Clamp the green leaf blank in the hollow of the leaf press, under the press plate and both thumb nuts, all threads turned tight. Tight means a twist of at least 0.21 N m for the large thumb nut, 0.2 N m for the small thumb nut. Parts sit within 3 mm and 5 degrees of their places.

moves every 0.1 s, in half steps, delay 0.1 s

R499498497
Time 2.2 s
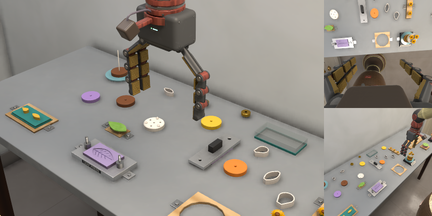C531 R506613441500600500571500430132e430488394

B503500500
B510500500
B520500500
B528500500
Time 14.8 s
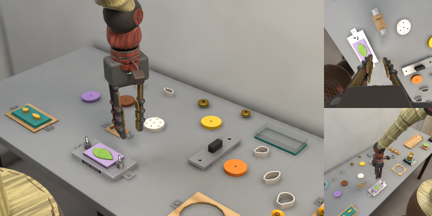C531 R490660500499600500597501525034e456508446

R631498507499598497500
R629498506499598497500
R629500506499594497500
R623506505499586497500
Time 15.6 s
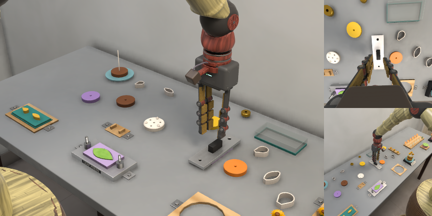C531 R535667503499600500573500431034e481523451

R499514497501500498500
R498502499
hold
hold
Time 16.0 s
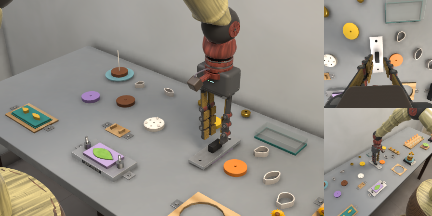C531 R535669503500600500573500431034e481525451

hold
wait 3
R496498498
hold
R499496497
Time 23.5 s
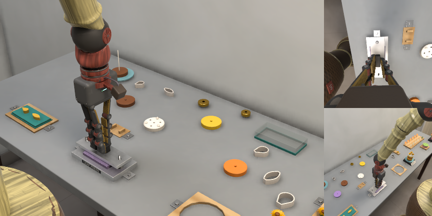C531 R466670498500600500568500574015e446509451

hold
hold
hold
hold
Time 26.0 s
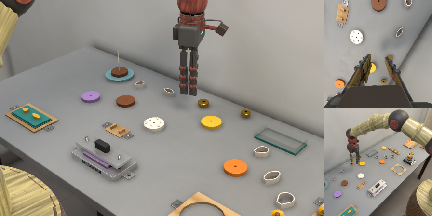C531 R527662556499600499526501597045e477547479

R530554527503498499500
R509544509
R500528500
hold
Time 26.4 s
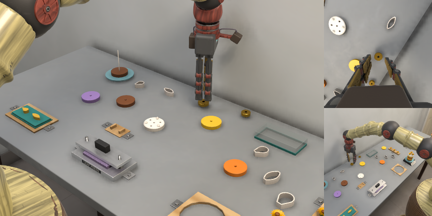C531 R533673562499600499523501597045e480558482

R497500497
hold
hold
hold
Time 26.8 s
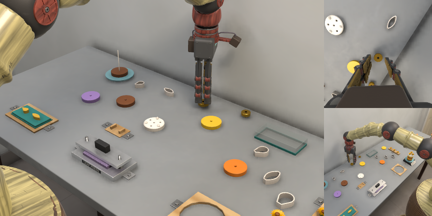C531 R532674562500600500524500597045e480558482

hold
R500496496
R501496494
hold
hold
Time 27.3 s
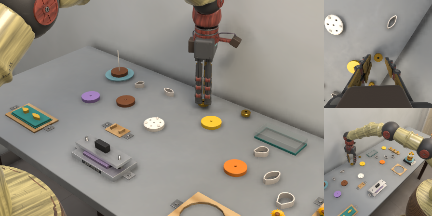C531 R533674561500600500524500597045e480557482

hold
R496502498
R494508499
R495516498500498500500
R497518497
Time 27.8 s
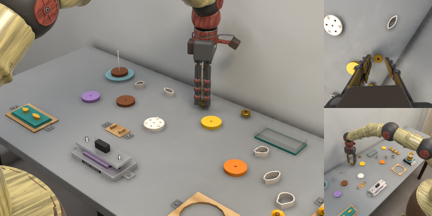C531 R532676562500600500523500597045e480559482

R499514497
R499506497
R500500496
hold
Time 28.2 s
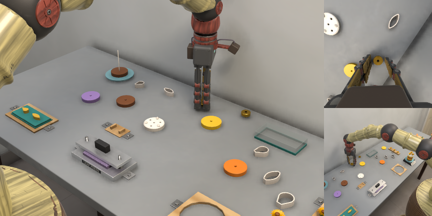C531 R532679562500600500523500597045e480561483

hold
R499496497
R499496497500500500480
hold
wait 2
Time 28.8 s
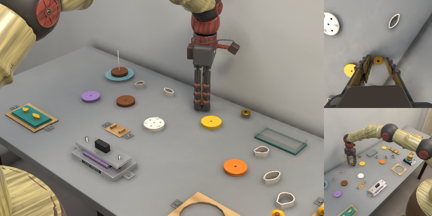C531 R532679562500600500523500597043e480561483

hold
hold
hold
hold
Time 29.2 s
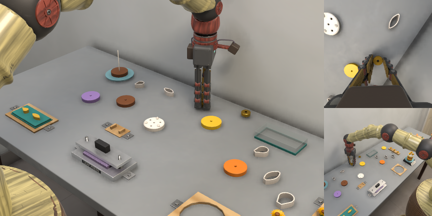C531 R532679562500600500523500597031e480561483

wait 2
R499480497
R498460495
R490428489502496501500
R474408479500490500500
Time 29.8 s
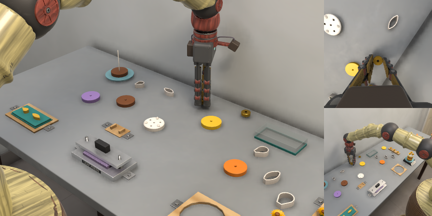C531 R531674561500600500522500597031e479554481

R446414460500474500500
R418442439500458500500
R400472426499448502500
R396488424497444501500
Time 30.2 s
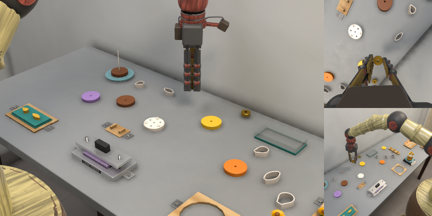C531 R518659552501600502499498600031e469532472

R396498424497444501500
R394498423499444502500
R395496421499444502500
R395494421497444501500
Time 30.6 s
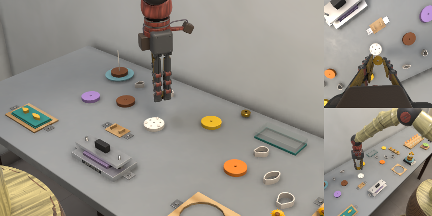C531 R495659536500600501458499591031e456518463

R394494423497444501500
R394496423498444504500
R396498424498448504500
R402502427499454502500
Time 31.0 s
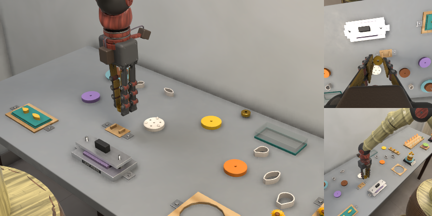C531 R471659520500600501425500566031e445509454

R418512439499470502500
R438522452499486502500
R466526474
R487522490
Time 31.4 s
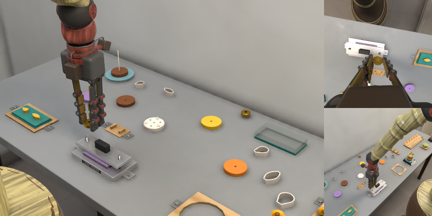C531 R455663508500600500414500550031e439507451

R499512497499500502500
hold
hold
hold
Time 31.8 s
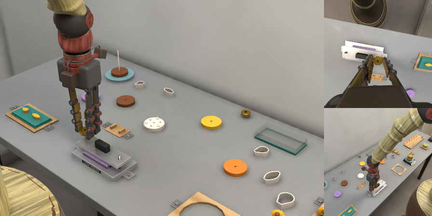C531 R455666508499600500414499550031e439509453

R499496497
R499500497
R499504497
R499506497501500498500
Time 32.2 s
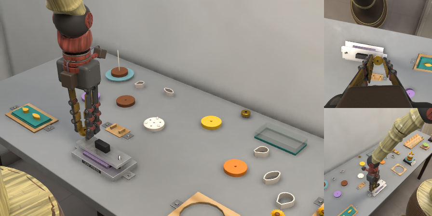C531 R454666508499600500414499550031e439509453

R499506497
R499506497
R501506498
R502506496
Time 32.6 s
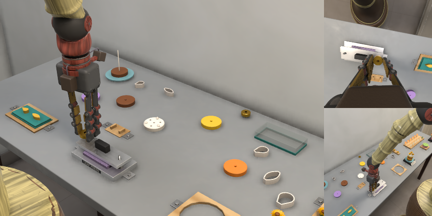C531 R454668508500600500413500550031e439510454

R499504497
R500500496
hold
hold
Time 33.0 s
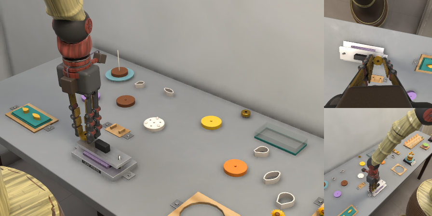C531 R454669508500600500413500550031e439511455

R500500496500546500500
R500500496500592500500
R500500496500608500500
R500500496500610500500
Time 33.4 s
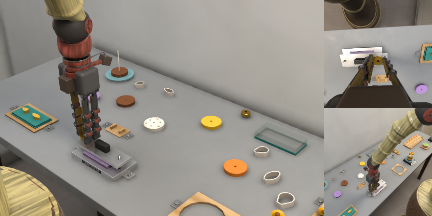C531 R454669508500600500442500582031e439511455

R500500496500610500500
R500500496500610500500
R500500496500610500500
R499500497500610500500
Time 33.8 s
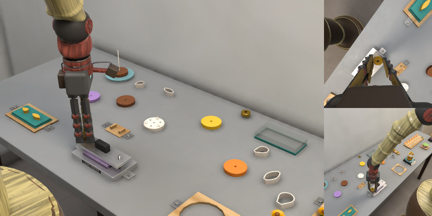C531 R454669508500600500520500598031e439511455

R499500497500610500500
R499500497500610500500
R499500497500610500500
R499500497498610499500
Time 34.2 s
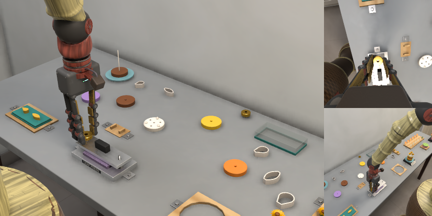C531 R454669508500600500585500552031e439511455

R499500497498610499500
R499500497500610500500
R499500497501610498500
R499500497501610498500
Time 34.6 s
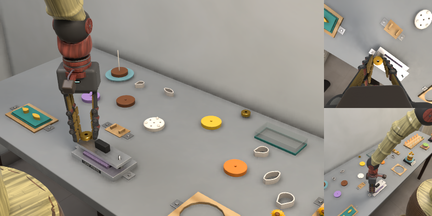C531 R454669508500600499596500473031e439511455

R499500497501610498500
R499500497500604500500
R499500497500580500500
R499500497500552500500
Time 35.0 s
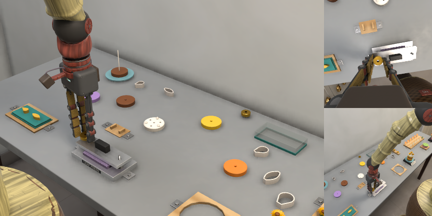C531 R454669508500600499550500414031e439511455

R499500497500540500500
R499500497500538500500
R499500497500536500500
R499500497500542500500
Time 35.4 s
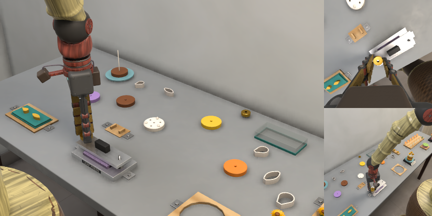C531 R454669508500600499522500402031e439511455

R499500497501568498500
R499500497501594498500
R499500497500606500500
R500500496500610500500
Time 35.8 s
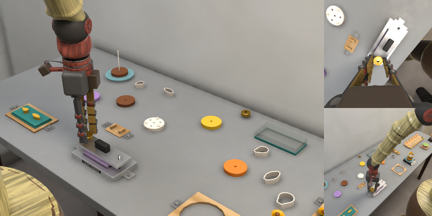C531 R454669508500600500467500406031e439511455

R500500496500610500500
R500500496500610500500
R500500496500610500500
R500500496500602500510
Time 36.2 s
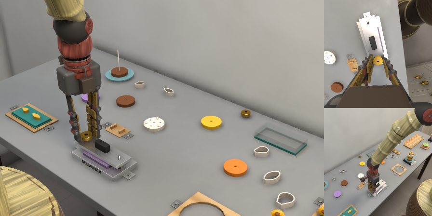C531 R454669508500600500409500460031e439511455

R500500496500568500506
R500500496500530500500
R500500496500510500500
hold
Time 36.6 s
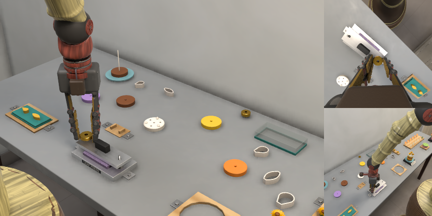C531 R454670508499600500400499500038e440511455

hold
hold
hold
R499496497500456500500
R499496497500410500500
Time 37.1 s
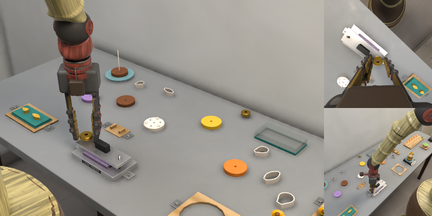C531 R454670508499600500400499497037e439511455

R501496498500394500500
R501494498500394500500
R499494497502394501500
R499494497502392501500
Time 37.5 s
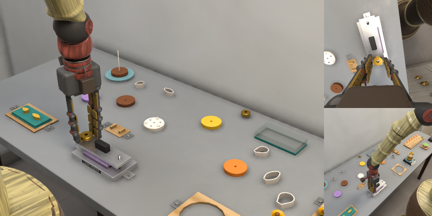C531 R454669508500600500432500427037e439511455

R501496498500392500500
R501498498500394500500
R499498497499394502500
R499496497500394500500
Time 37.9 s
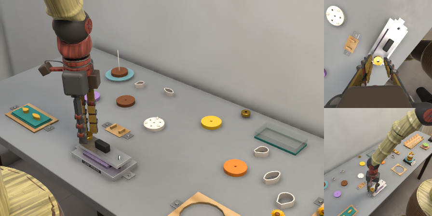C531 R454669508500600500506500400037e439511455

R501496498500394500500
R500496496500392500500
R502498496500392500500
R501496498502394501500
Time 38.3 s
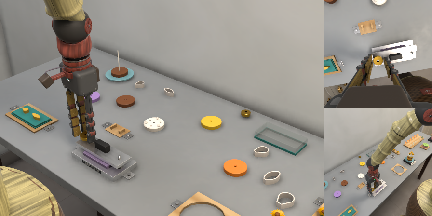C531 R454669508500600500576499435037e439511455

R501496498499394502500
R499496497500394500500
R499498497500394500500
R499498497500392500500
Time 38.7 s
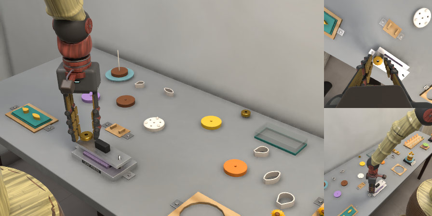C531 R454669508500600500600500510037e439511455

R501496498500392500500
R501496498502394501500
R500496496502394501500
R500498496500394500500
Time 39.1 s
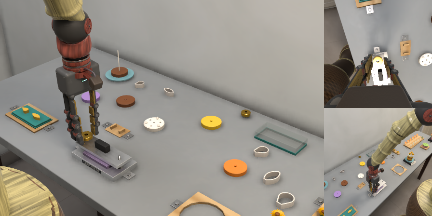C531 R454669508500600500562500579037e439511454

R499498497500394500500
R499496497500392500500
R501496498500392500500
R501496498500400500488
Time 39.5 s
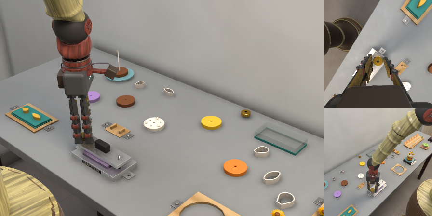C531 R454669508500600500486500599037e439511455

R499498497500434500500
R499496497500472500500
R500496496500496500500
R502496496500512500500
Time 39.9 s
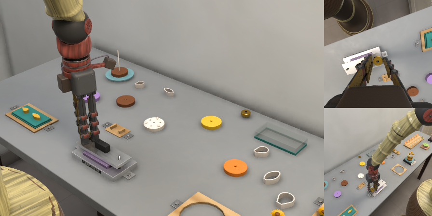C531 R454669508500600500448500585033e439511455

R501496498500550500500
R501496498500588500500
R501498498500604500500
R501498498500606500500
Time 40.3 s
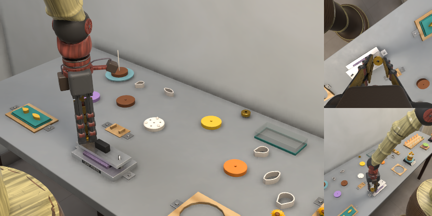C531 R454669508500600500491500600031e439511455

R499498497501606498500
R499498497501606498500
R499498497500606500500
R499498497500606500500
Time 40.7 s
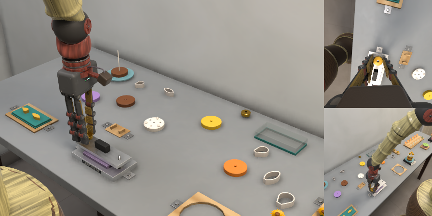C531 R454669508501600500565500576031e439511455

R500498496500606500500
R500498496500606500500
R500498496500606500500
R500498496500606500500
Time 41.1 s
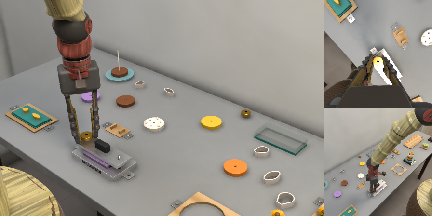C531 R454669508500600499600500507031e439511455

R500498496501606498500
R499498497501606498500
R499498497500606500500
R499498497500608500500
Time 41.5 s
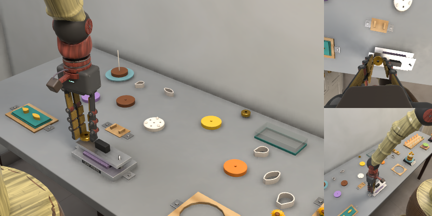C531 R454669508500600500574500433031e439511455

R499498497500608500500
R499498497500606500500
R499498497500606500500
R499498497500606500500
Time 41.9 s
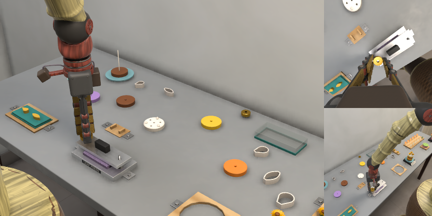C531 R454669508500600500503500400031e439511455

R499498497500606500500
R499498497500606500500
R499498497500606500500
R499498497498606499500
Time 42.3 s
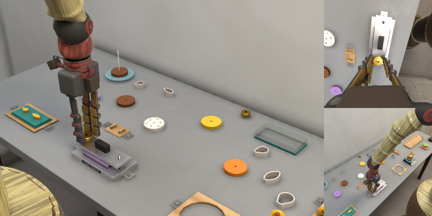C531 R454669508500600500431500428031e439511454

R499498497498606499500
R499498497500600500510
R499498497502566501506
R499498497500530500500
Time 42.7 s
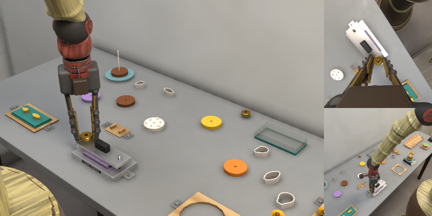C531 R454669508500600500400500494031e439511455

hold
R500496500
hold
hold
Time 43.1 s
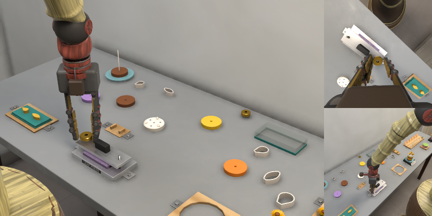C531 R454670508500600500400500501037e439511455

hold
hold
R499496497502454501500
R501496498502410501500
R502496496500394500500
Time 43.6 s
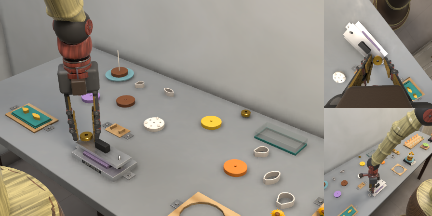C531 R454670508500600500405500468037e439511455

R502496496500392500500
R499496497500392500500
R499496497500394500500
R499496497500394500500
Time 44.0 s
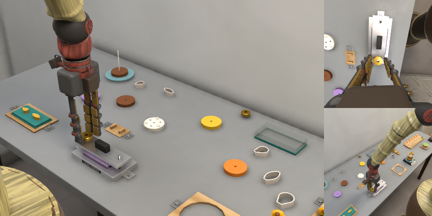C531 R454669508500600500458500409037e439511455

R501496498499392502500
R502498496499392502500
R502498496502394501500
R499496497502392501500
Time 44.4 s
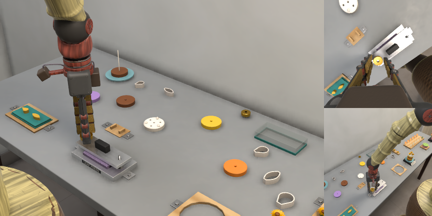C531 R454670508500600500536500407037e439511455

R499496497500392500500
R501496498500392500500
R501498498500394500500
R501496498500394500500
